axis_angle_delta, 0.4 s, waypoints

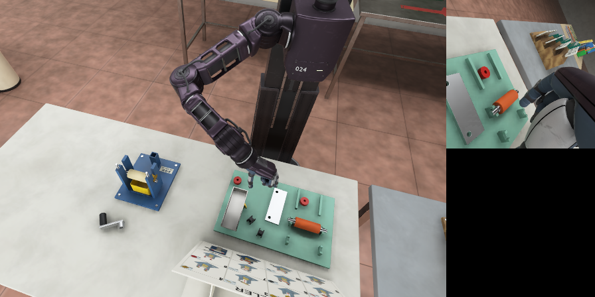R 495 -134 172, 27 10 -96, -10 99 8, 41, tips 12 2 105, 12 75 106, 5 36 62, -9 33 56, -18 32 50. Base. Camera 891 -237 860, -60 -4 -80, -9 100 3

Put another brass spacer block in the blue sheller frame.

position: 0.3 1.9 -2.5; rotation: 0.60 -0.79 -0.10 32.2; gripper: 2.7; thumb: 0.0 0.9 0.0; index: 0.0 -0.9 0.0; middle: 0.0 0.0 0.0; ring: 0.0 0.0 0.0; little: 0.1 0.0 0.1
base: 0.0 0.0 0.0
